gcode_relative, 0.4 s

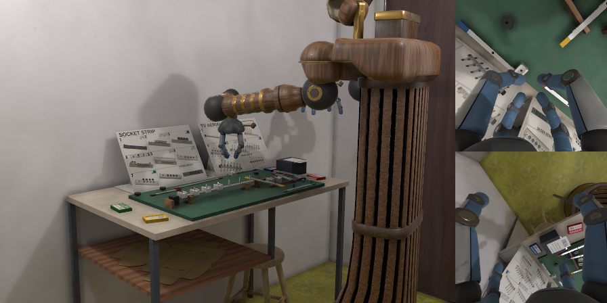R 451 -678 318, 0 0 -100, 0 100 0, 195, tips 0 -110 179, 109 0 179, 0 109 179, -109 0 179. L 697 -142 130, -1 1 -100, -97 26 1, 39, tips 0 29 179, 29 0 178, 0 -29 179, -29 0 179. Base. Camera -612 1918 573, 53 -83 -17, -84 -54 0

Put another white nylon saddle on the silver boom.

T2 G91 G1 X10.6 Y-22.9 Z-8.5 A0.0 B0.0 C0.0 S39.1
